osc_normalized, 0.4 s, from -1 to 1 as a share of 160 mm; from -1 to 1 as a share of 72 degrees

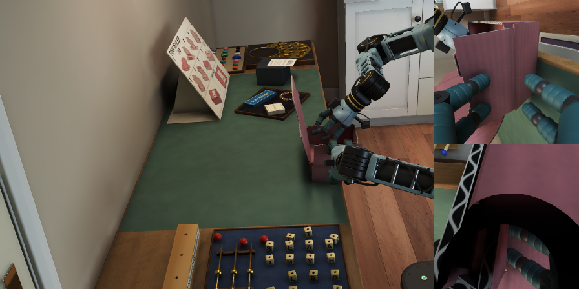R 478 -111 839, 70 -9 -71, 2 99 -10, 3, tips 18 -12 127, 19 7 126, -19 4 129, -19 -14 129. L 453 152 893, 9 -87 -48, 6 49 -87, 35, tips 19 27 131, 19 -25 131, -19 -26 131, -19 27 131. Base. Camera 585 1425 1640, 12 -88 -46, -99 -7 -11

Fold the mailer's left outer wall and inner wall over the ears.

[0.000, 0.000, 0.000, 0.000, 0.000, 0.000, 1.00, 0.000, 0.000, 0.000, 0.000, 0.000, 0.000, 0.000, 0.000, 0.000, 0.000, 0.000, 0.000, 0.123, -0.187, 0.047, 0.143, -0.075, 0.137, 0.34, 0.000, 0.000, 0.000, 0.000, 0.000, 0.000, 0.000, 0.006, 0.002, 0.000, 0.000, 0.000, 0.000, 0.000, 0.000]
